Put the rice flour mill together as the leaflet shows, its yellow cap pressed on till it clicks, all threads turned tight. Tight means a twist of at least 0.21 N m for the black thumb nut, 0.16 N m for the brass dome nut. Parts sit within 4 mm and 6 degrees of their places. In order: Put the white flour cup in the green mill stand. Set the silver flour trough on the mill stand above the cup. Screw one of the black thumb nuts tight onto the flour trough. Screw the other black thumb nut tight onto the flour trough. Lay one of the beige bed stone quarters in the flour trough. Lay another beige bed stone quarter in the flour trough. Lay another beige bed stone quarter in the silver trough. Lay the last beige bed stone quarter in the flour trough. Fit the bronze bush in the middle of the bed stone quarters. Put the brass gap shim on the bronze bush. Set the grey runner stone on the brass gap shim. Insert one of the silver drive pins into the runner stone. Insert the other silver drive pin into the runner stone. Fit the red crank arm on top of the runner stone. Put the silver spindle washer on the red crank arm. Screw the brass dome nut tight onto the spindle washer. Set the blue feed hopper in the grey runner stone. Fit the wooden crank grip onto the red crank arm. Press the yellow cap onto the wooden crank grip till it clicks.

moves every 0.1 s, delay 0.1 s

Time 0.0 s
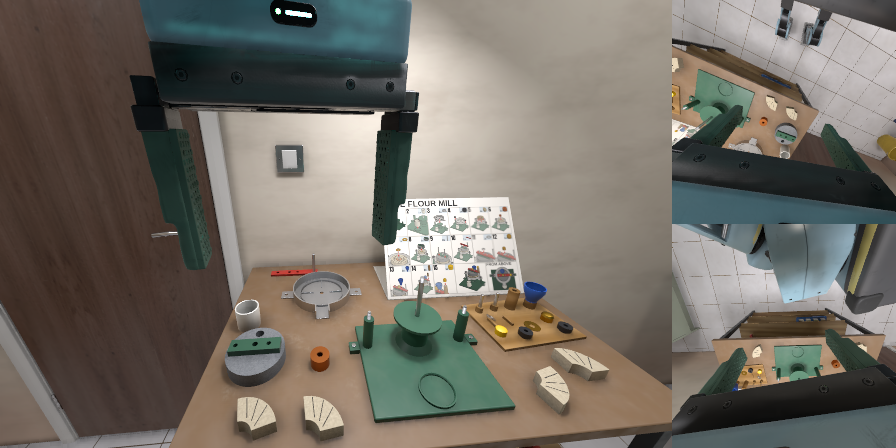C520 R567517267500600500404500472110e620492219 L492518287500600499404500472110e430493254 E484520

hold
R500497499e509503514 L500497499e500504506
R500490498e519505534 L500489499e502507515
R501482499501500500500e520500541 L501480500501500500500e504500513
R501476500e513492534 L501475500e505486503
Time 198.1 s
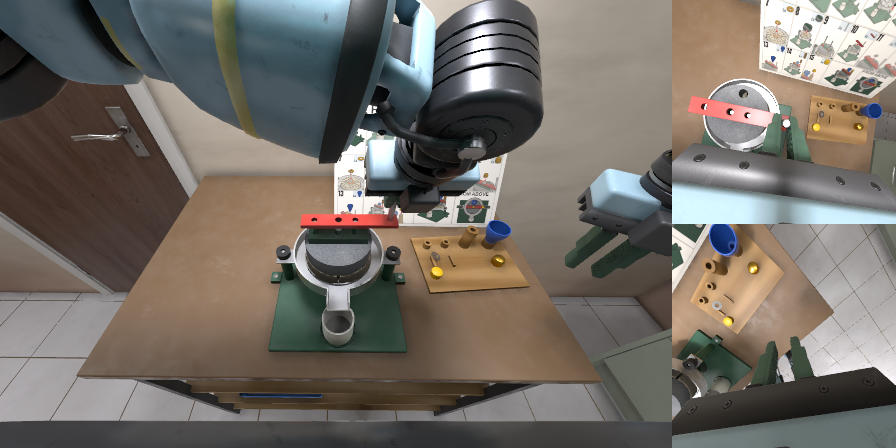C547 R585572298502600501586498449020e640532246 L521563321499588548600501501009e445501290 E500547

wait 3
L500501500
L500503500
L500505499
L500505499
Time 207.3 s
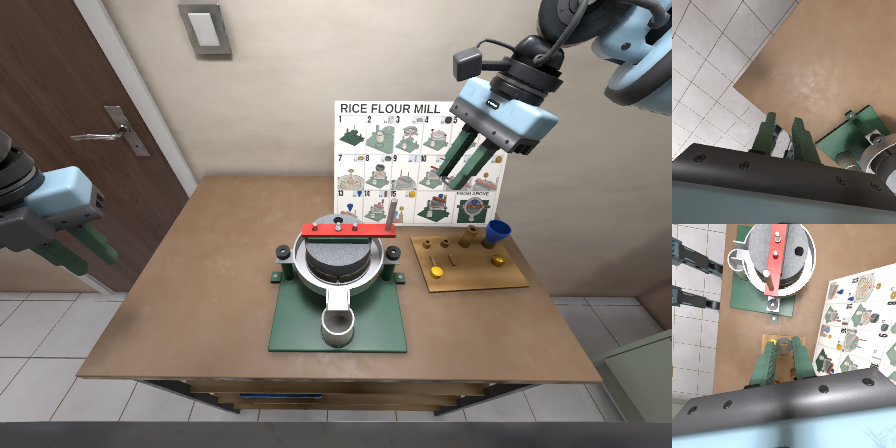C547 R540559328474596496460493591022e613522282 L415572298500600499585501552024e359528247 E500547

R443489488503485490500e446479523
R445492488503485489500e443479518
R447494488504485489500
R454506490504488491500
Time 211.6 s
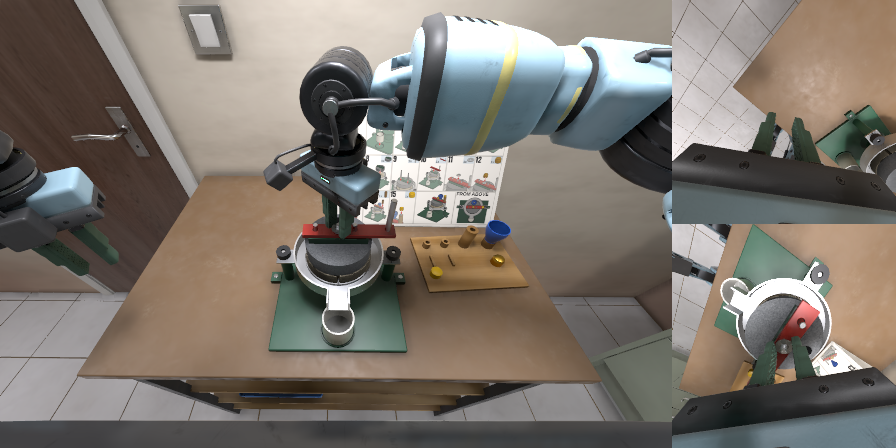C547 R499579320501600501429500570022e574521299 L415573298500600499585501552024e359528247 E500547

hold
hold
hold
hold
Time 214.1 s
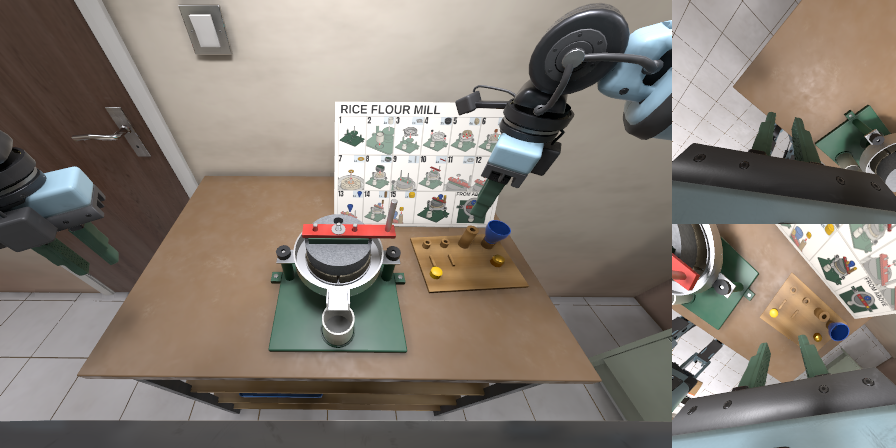C547 R562572327501600500561499579040e618518275 L415573298500600499585501552024e359528247 E500547

R546517505500532499500
R540516504500531500500
R531515503500528500500
R523516503500524499500e507505492
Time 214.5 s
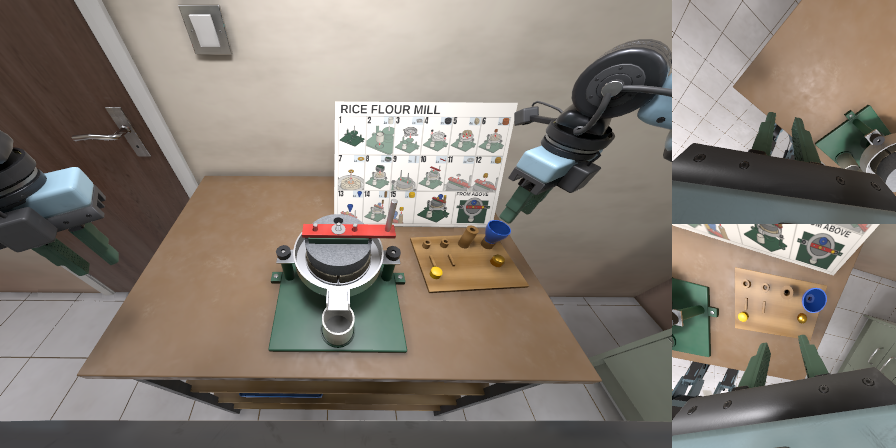C547 R581579329501600500591499541040e627524267 L415573298500600499585501552024e359528247 E500547

R520523503500514499500e505506495
R520531503
R514532502
R507528501500500500500
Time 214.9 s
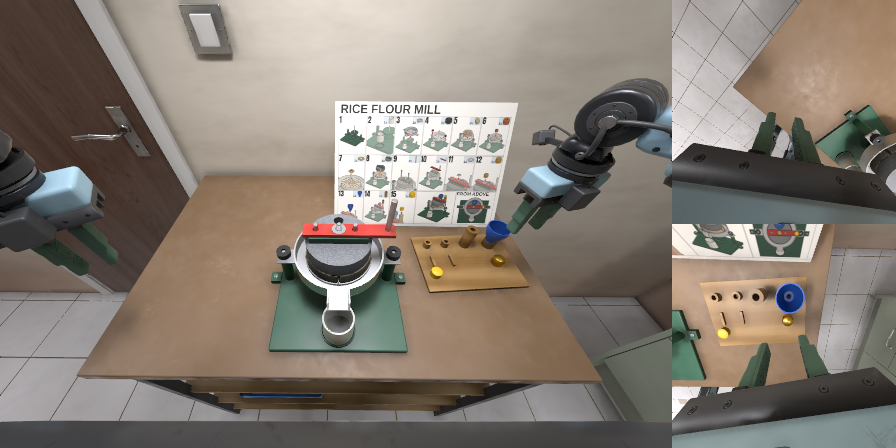C547 R590590330502600500597498525040e631527264 L415573298500600499585501552024e359528247 E500547

R502519500
R500510500
R500504500
hold
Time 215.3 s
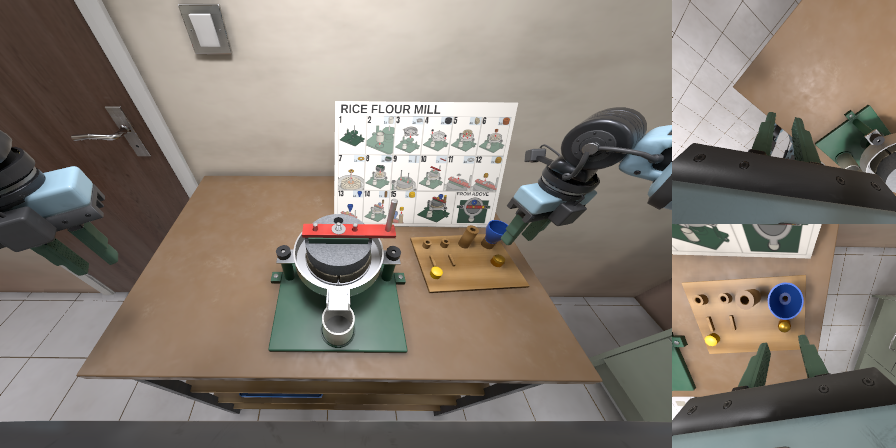C547 R591597330502600500597498525040e631531264 L415573298500600499585501552024e359528247 E500547

hold
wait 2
R500510500500495500500
R501521501501491501500
R502528500500493501500
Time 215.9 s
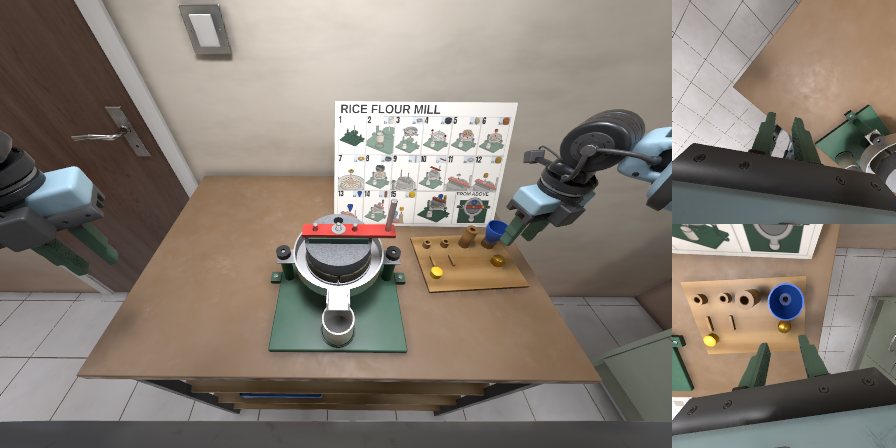C547 R591599330502600500596498528040e631532264 L415573298500600499585501552024e359528247 E500547

R502530500500497500500
R501528500e498505504
R500524500
R500516501
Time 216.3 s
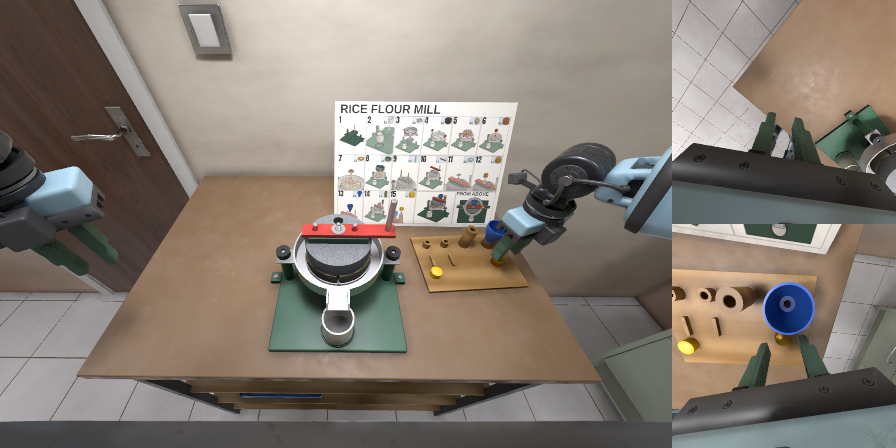C547 R592611330501600500594499534040e631536266 L415573298500600499585501552024e359528247 E500547

R500511500
hold
hold
hold
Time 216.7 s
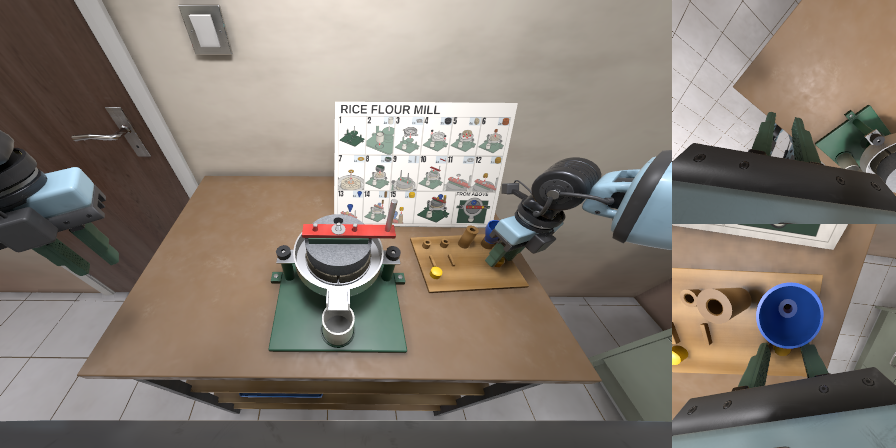C547 R592616330501600500594499534040e630537267 L415573298500600499585501552024e359528247 E500547

R500500500500500500480
hold
hold
hold
hold
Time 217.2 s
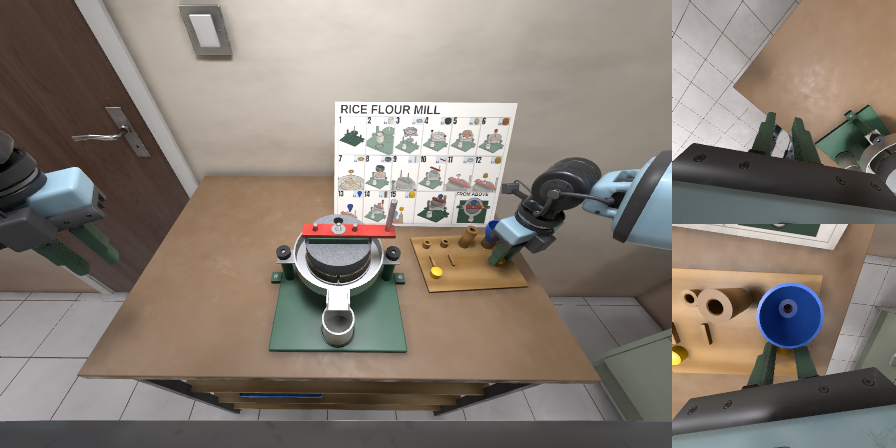C547 R592616330501600500594499534025e630537267 L415573298500600499585501552024e359528247 E500547

R500500500500500500494
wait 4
R500490500
R499478499
R497467499
R494461499
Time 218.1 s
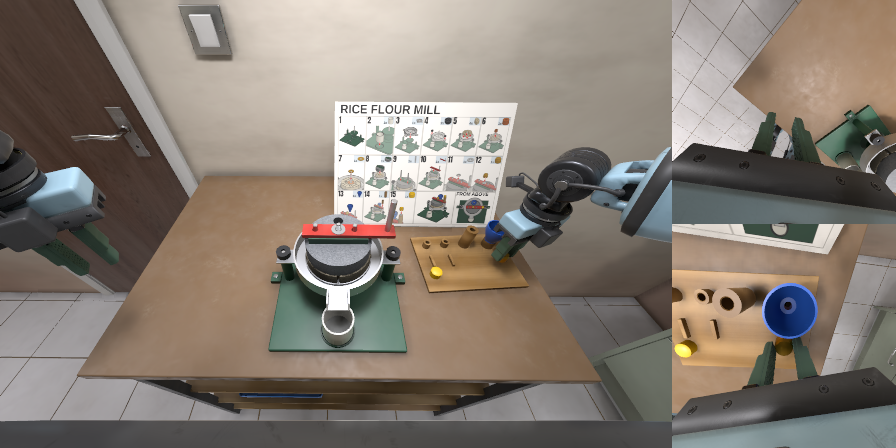C547 R592610330501600500594499534025e631536266 L415573298500600499585501552024e359528247 E500547

R488459499
R482461498500498500500
R477466497500490500500e492484506
R473470497499481500500e489483510
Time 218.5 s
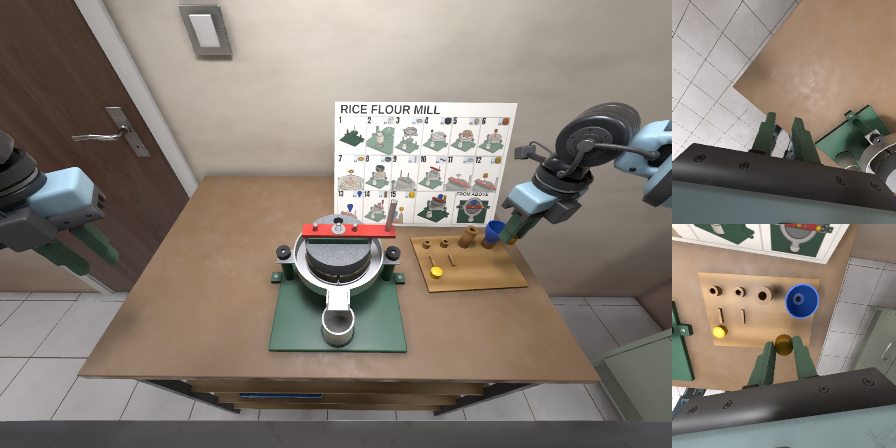C547 R586593329501600501593499537025e630531265 L415573298500600499585501552024e359528247 E500547

R465471496499475500500e486483513
R456470496500473500500
R451471495500473500500
R449469494500473500500
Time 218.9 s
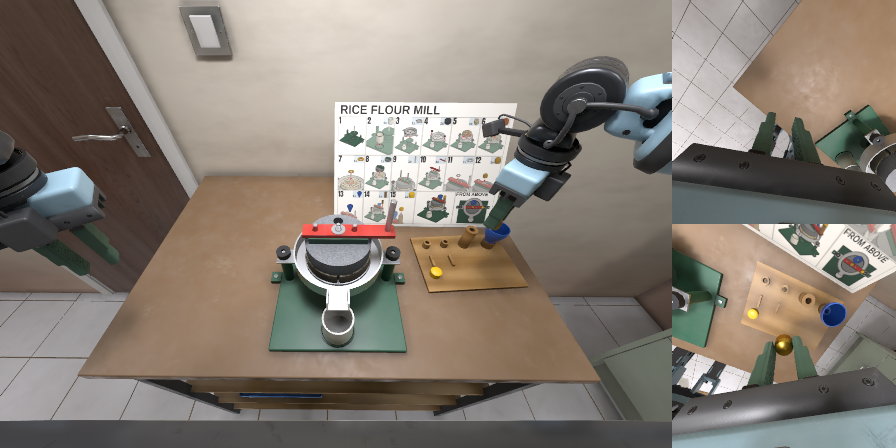C547 R569581328501600501573499568025e624523271 L415573298500600499585501552024e359528247 E500547

R448468494500473500500
R449469494500473500500e469480519
R449469495500473500500e465480519
R449469495499473500500e463482518
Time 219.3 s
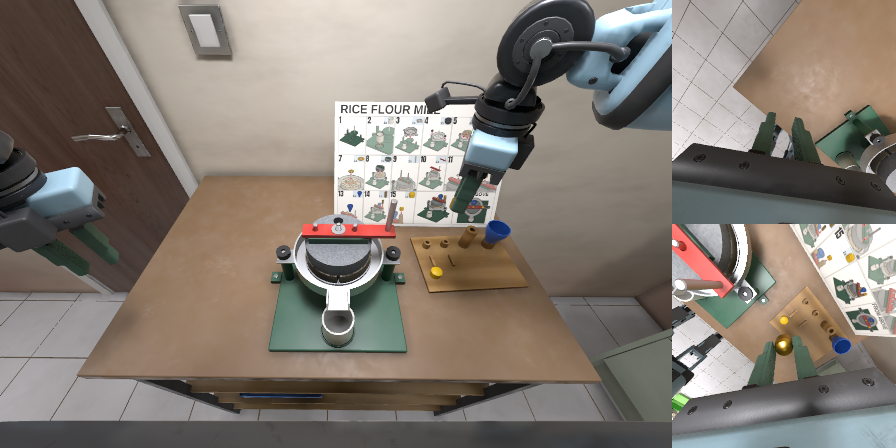C547 R547567325502600501539499592025e612515279 L415573298500600499585501552024e359527247 E500547

R448468495499474500500e461484517
R449469494500474500500e459483514
R449469494500473501500
R450470495500473501500
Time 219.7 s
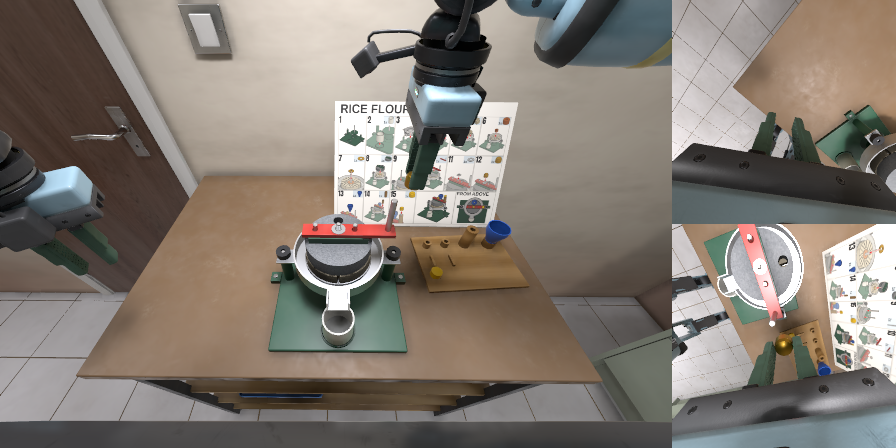C547 R524553322502600500500500600025e595507287 L415572298500600499585501552024e359528247 E500547

R455475495500473500500
R461483496500473500500
R467498497500481500500
R473513498500490500500
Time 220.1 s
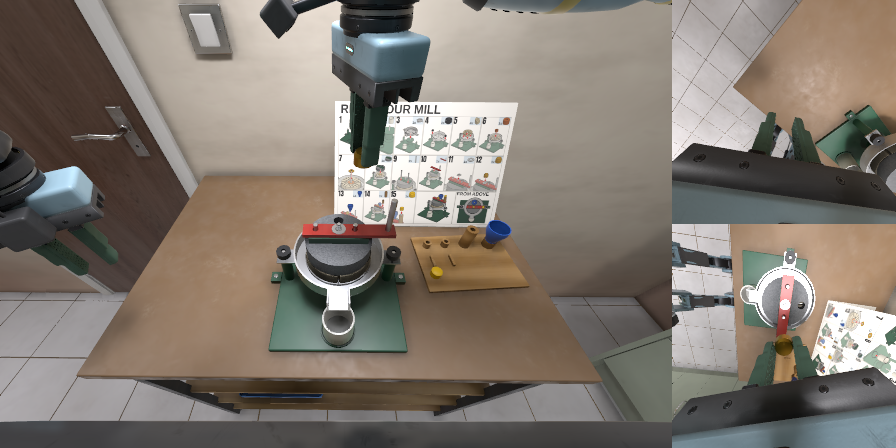C547 R505544320501600500461500592025e577504291 L415573298500600499585501552024e359528247 E500547

R483528499e491509506
R493537499500499501500
R499535499
R501528500
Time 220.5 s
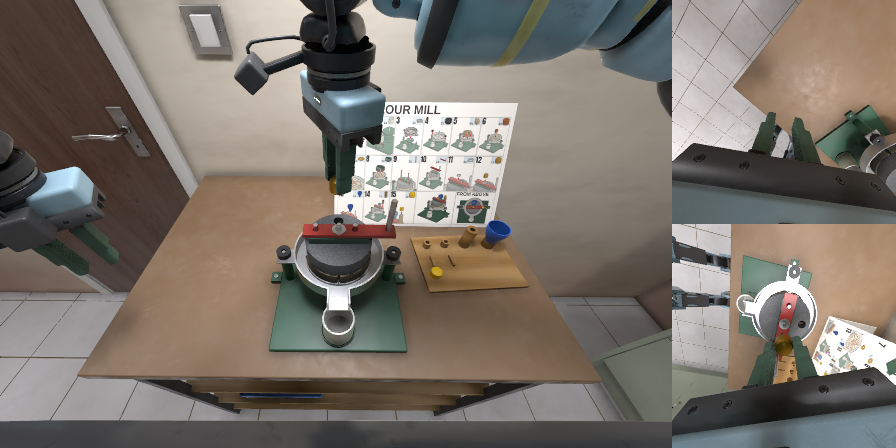C547 R499557319501600500456500590025e572508294 L415573298500600499585501552024e359528247 E500547

R500517500
R500509500
R500503500
hold
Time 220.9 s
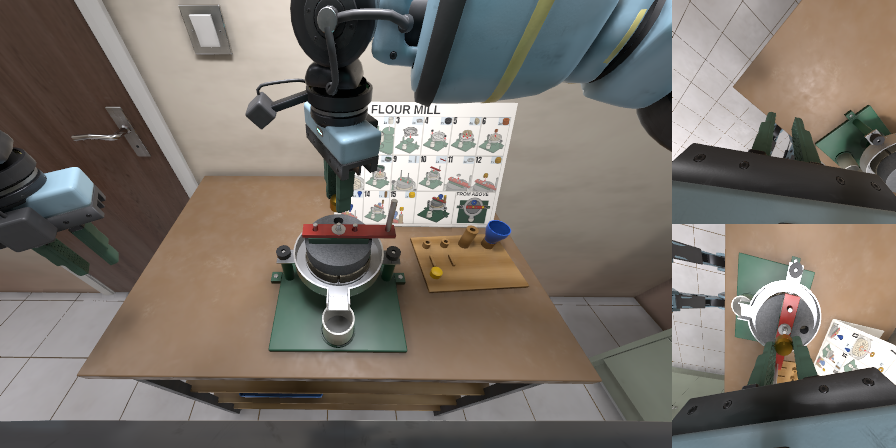C547 R499563319501600500456500590025e573512296 L415573298500600499585501552024e359528247 E500547

hold
R500500500
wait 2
R501510500
R501520500500500499500
R501522501
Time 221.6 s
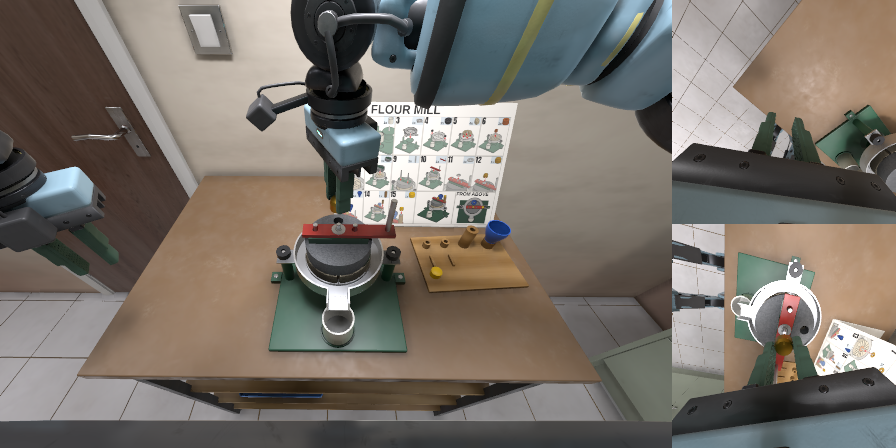C547 R499565319501600500456500590025e573513296 L415573298500600499585501552024e359528247 E500547

R501517501
R501509500
R500503500
hold
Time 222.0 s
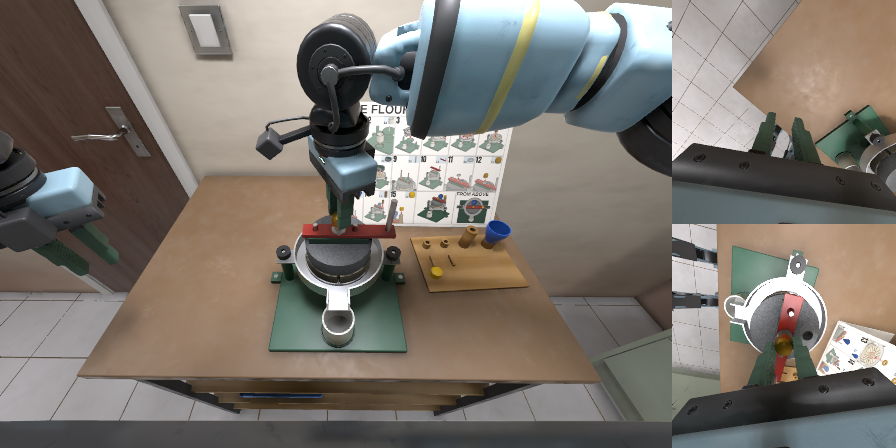C547 R499572320502600500456501590025e573516297 L415573298500600499585501552024e359528247 E500547

hold
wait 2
R499500500
R499502500
R500503500
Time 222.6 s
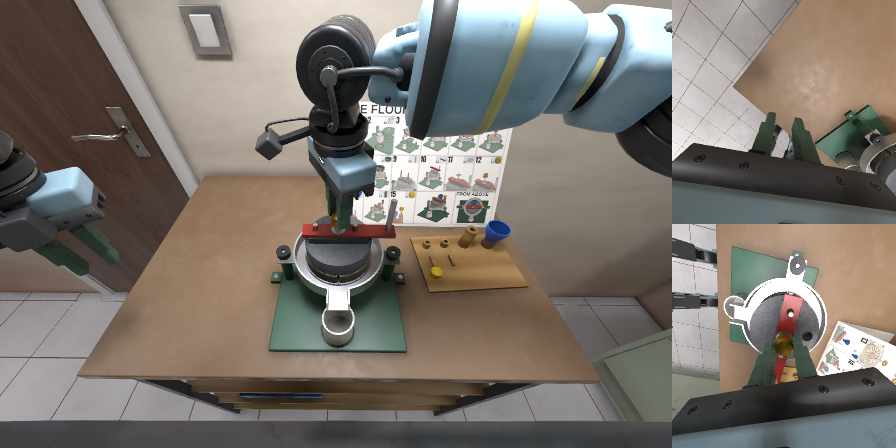C547 R499573320501600500456500590025e573516297 L415573298500600499585501552024e359528247 E500547

R501504500
R500504500
R500504500
R500504500
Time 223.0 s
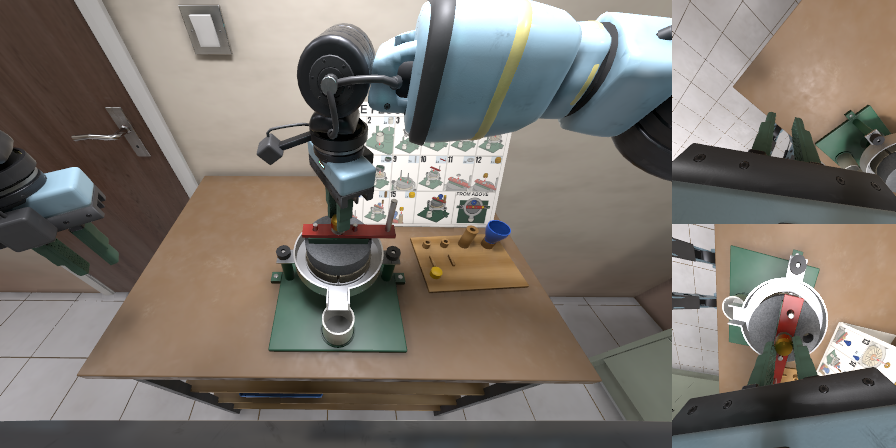C547 R499574320501600500456500590025e573517298 L415573298500600499585501552024e359528247 E500547

hold
hold
R500502501500525500500e499494498
R501502501500550500500
R501502500501560500500
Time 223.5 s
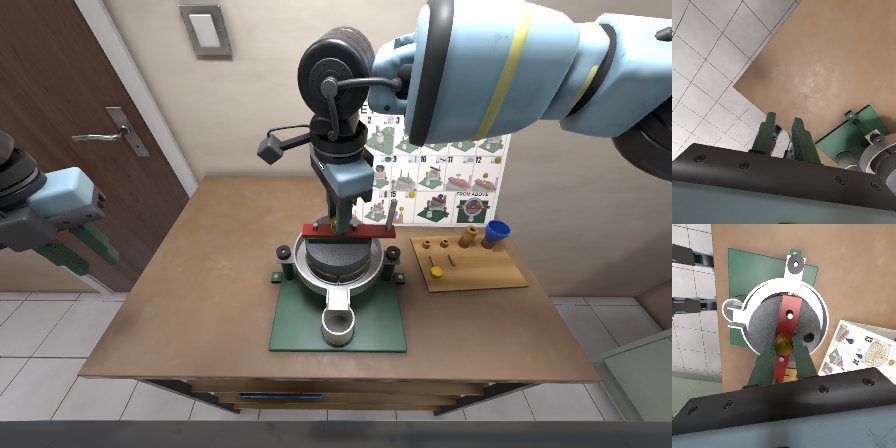C547 R499575320501600500469500595025e573517298 L415573298500600499585501552024e359528247 E500547

R501502500500556499510e498487495
R501502500500535499506
R500501500500513500500
hold
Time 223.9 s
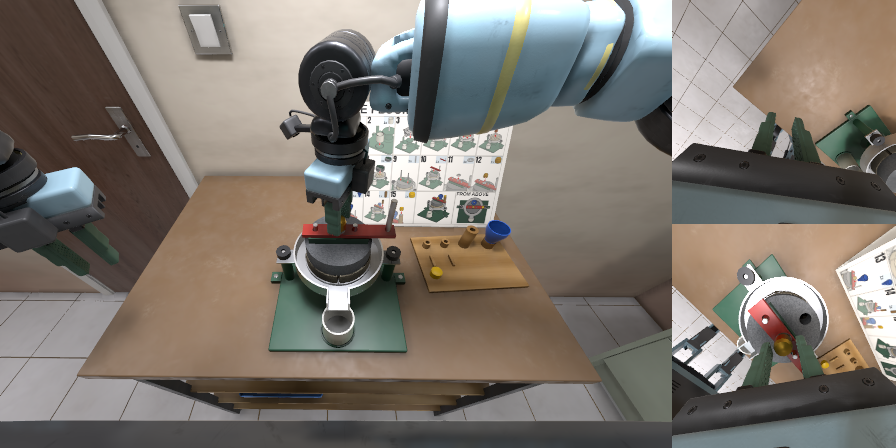C547 R500575320502600500541500591031e573512296 L415573298500600499585501552024e359528247 E500547

hold
hold
R504504504501476500500
R506507507501455500500
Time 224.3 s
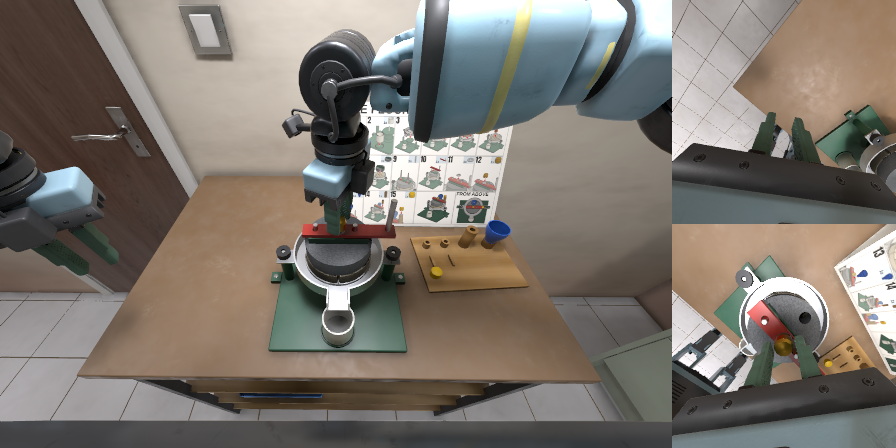C547 R500575320501600500539500592031e573512296 L415573298500600499585501552024e359528247 E500547

R500506506500465500500
R492504506500486499500
R486502506
R484501506
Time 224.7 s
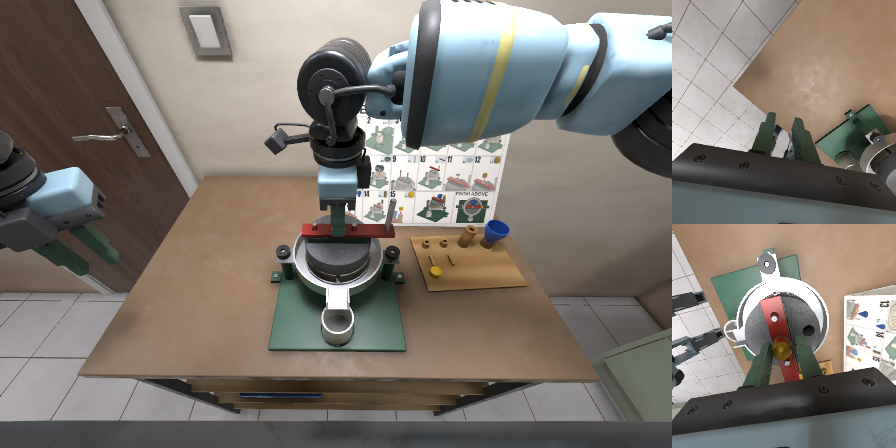C547 R498577321502600499499501600032e572516298 L415573298500600499585501552024e358528247 E500547

R489501499
R496501490
R505500489
R512499497
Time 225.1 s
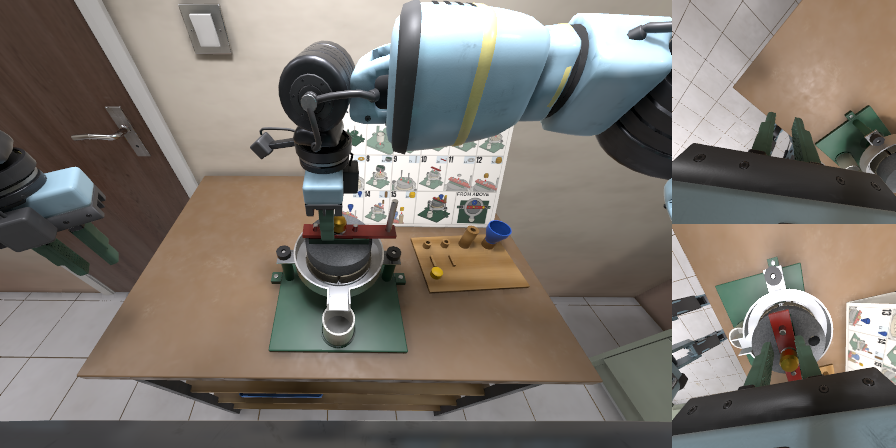C547 R495577318502600500499500600031e569516298 L415573298500600499585501552024e359528246 E500547

R517499500e515497497
R518499499e516496496
R512499503
R504499509
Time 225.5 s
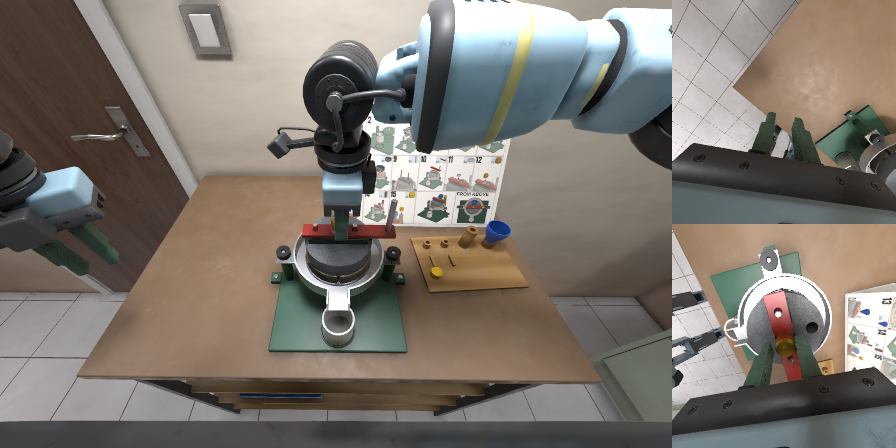C547 R501577319502600501499499600031e574515297 L415573298500600499585501552024e359528247 E500547

R494500509500500500500
R487501505
R484501506
R484501507
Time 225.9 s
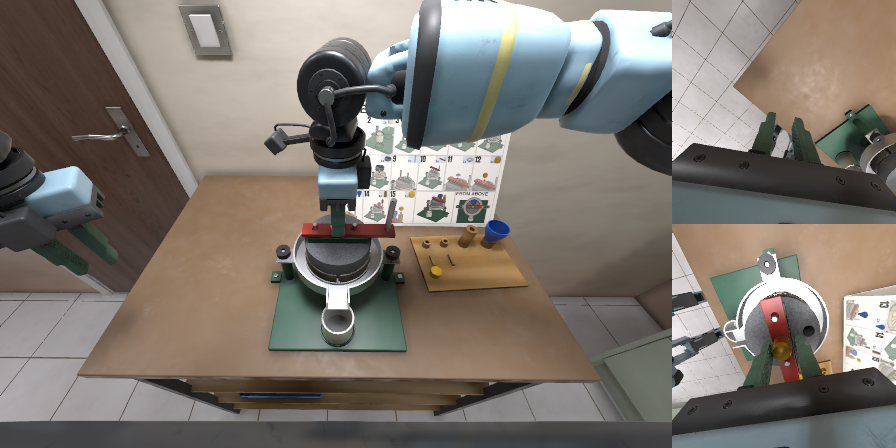C547 R498577321502600500499500600032e572516298 L415572298500600499585501552024e359528247 E500547

R489501499
R497501490
R505500489
R512499496
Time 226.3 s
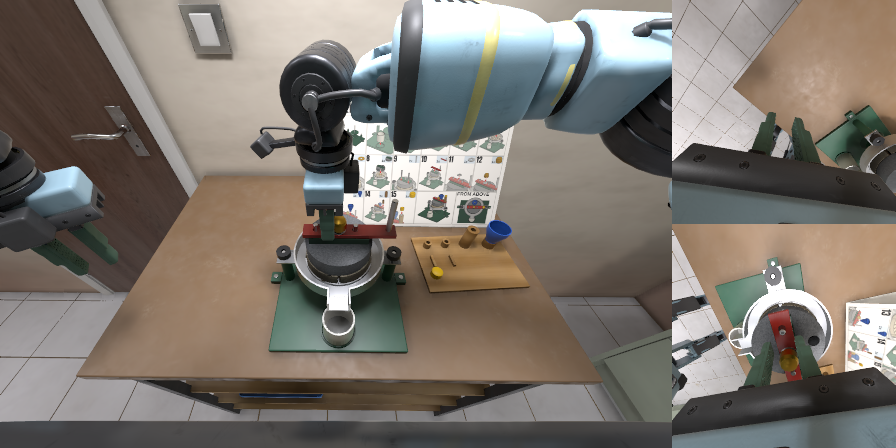C547 R495577318502600500499500600031e569516297 L415573298500600499585501552024e359528246 E500547

R517499500
R517499499
R511500503
R504500509
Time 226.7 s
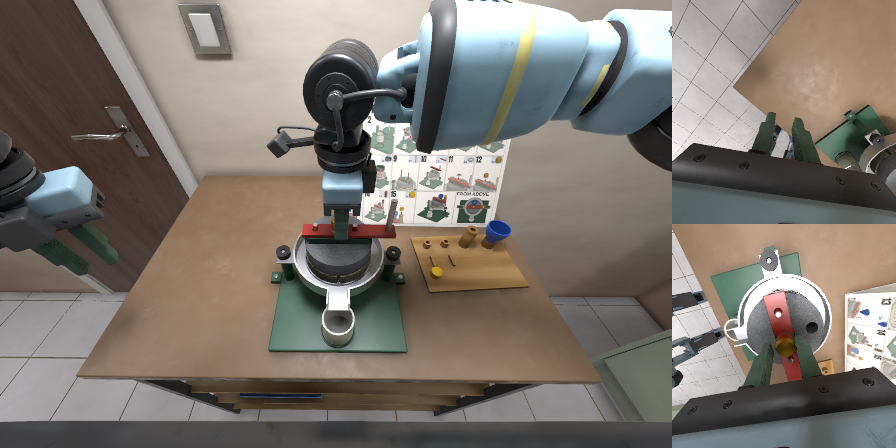C547 R501577319501600501499499600031e574516297 L415572298500600499585501552024e359528247 E500547

R495501509
R487501505
R484500506
R484500507
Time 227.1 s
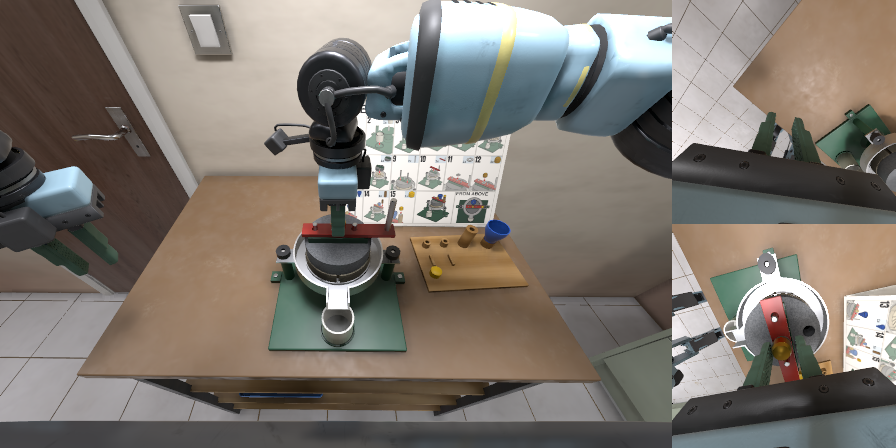C547 R498577321502600500499500600032e572516298 L415572298500600499585501552024e359528247 E500547

R489500499e493496499
R497500490e500494498
R505500489e507496498
R512499496e512498498
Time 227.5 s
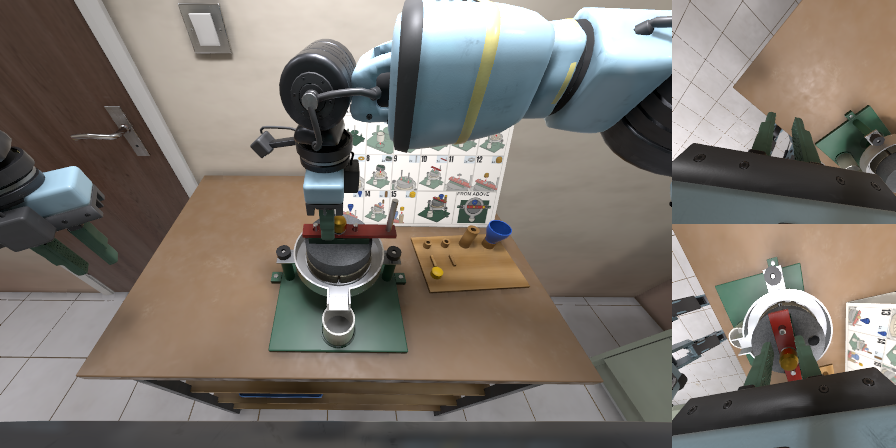C547 R495577318502600500499500600031e569515297 L415572298500600499585501552024e359528246 E500547

R517500500
R517500499
R511500498
hold
